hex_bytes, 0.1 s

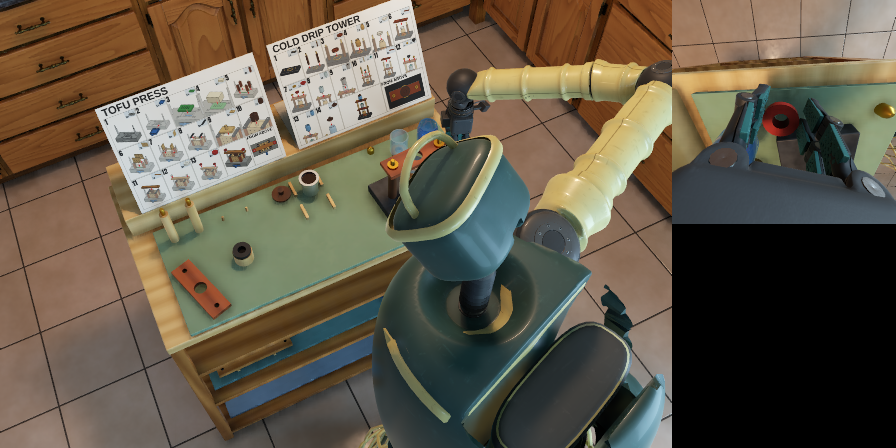R 246 1565 1285, 0 100 -1, 8 -1 -100, 47. Base. Camera 1627, -5 83 55, 100 6 0

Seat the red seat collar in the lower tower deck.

7F280C6EC800800800A95800800800
